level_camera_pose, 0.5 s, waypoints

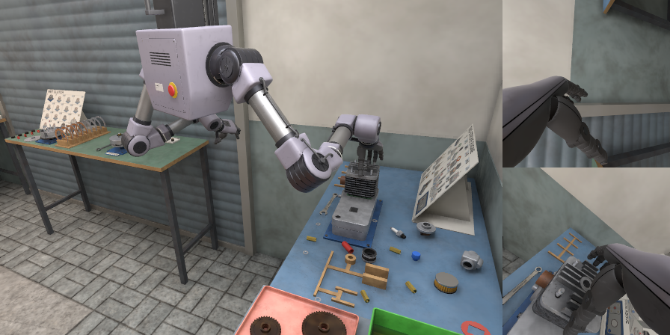R 388 525 1098, 1 100 4, 45 -4 89, 96, tips 15 -22 119, 27 117 117, 5 113 121, -16 109 120, -40 102 103. L -151 538 1522, -25 74 63, -89 8 -45, 96, tips 15 12 123, 26 -105 124, 5 -106 125, -16 -106 122, -40 -102 103. Base. Camera 707, -2 42 91, 100 6 0
R597631524501600504545496589096t500500500i500500500m500500500r500500500l500500500 L462634630475574563411508455096t500500500i500500500m500500500r500500500l500500500 B500500500

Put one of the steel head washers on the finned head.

R597623524t500501500i499498501m500502499r499505497l498507495 L462634630475574562412509454096
